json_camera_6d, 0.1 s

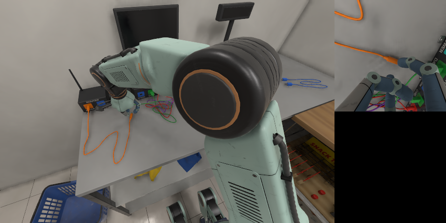R -175 9 607, 1 50 86, 1 -86 50, 35, tips 0 28 102, 21 12 147, -21 12 147. Base. Head -21 47. Camera 490, 0 -68 -73
{"arm": {"position": [-0.175, 0.009, 0.607], "rotation": [-1.000, -0.002, 0.011, 0.007, -0.863, 0.504], "gripper": 0.035, "thumb": [0.000, 0.028, 0.102], "index": [0.021, 0.012, 0.147], "middle": [-0.021, 0.012, 0.147]}, "base": [0.000, 0.000, 0.000], "head": [-0.360, 0.820]}

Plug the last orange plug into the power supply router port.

{"arm": {"position": [-0.177, 0.013, 0.609], "rotation": [-1.000, -0.002, 0.010, 0.006, -0.864, 0.504], "gripper": 0.035, "thumb": [0.000, 0.028, 0.102], "index": [0.021, 0.012, 0.147], "middle": [-0.021, 0.012, 0.147]}, "base": [0.000, 0.000, 0.000], "head": [-0.360, 0.820]}
